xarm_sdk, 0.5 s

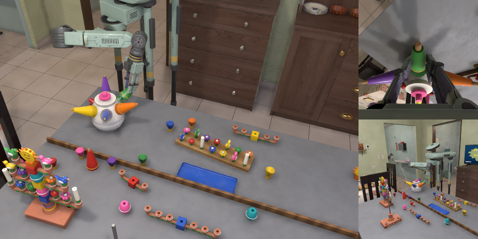R 436 314 163, 29 -8 -95, 21 98 -2, 36. Base. Camera 1292 1283 1085, -60 -45 -66, -63 78 3
arm.set_servo_cartesian([436.0, 314.2, 162.6, -178.7, 17.3, 168.5])
arm.set_gripper_position(257)
base.move(0.0, 0.0, 0.0)

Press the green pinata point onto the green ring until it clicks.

arm.set_servo_cartesian([442.8, 312.4, 158.7, -178.6, 17.6, 168.2])
arm.set_gripper_position(237)
base.move(-0.1, 0.0, 0.0)
